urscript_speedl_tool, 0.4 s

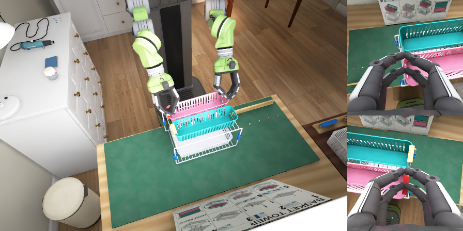R -64 629 485, 22 86 -45, -89 0 -45, 0, tips 19 -8 146, 18 5 146, -18 5 145, -18 -8 146. L 166 637 557, 7 80 -60, -99 0 -11, 0, tips 19 6 146, 18 -7 146, -18 -6 145, -18 6 144. Base. Camera 870, -6 80 59, 100 8 0

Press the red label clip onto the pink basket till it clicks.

speedl(in_tool([0.021, 0.001, -0.009, 0.00, 0.00, 0.00]), a=5) # right
rq_move(254) # right
set_thumb([0.000, 0.000, 0.000]) # right
set_index([0.000, 0.000, 0.000]) # right
set_middle([0.000, 0.000, 0.000]) # right
set_ring([0.000, 0.000, 0.000]) # right
speedl(in_tool([0.018, -0.002, -0.012, 0.00, 0.00, 0.00]), a=5) # left
rq_move(254) # left
set_thumb([0.000, 0.000, 0.000]) # left
set_index([0.000, 0.000, 0.000]) # left
set_middle([0.000, 0.000, 0.000]) # left
set_ring([0.000, 0.000, 0.000]) # left
set_base([0.000, 0.000, 0.000])
